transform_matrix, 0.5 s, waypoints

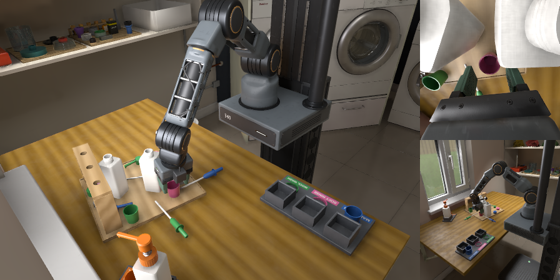R 531 94 67, -3 -25 -97, -99 14 0, 58. Base. Camera 849 693 647, -51 -66 -55, -77 64 -5
matrix: -0.131 -0.991 -0.034 0.531 -0.958 0.135 -0.254 0.094 0.256 0.000 -0.967 0.067; gripper: 0.058
base: 0.000 0.000 0.000

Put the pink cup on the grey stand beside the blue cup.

matrix: -0.130 -0.991 -0.034 0.531 -0.958 0.134 -0.253 0.094 0.256 -0.001 -0.967 0.048; gripper: 0.055
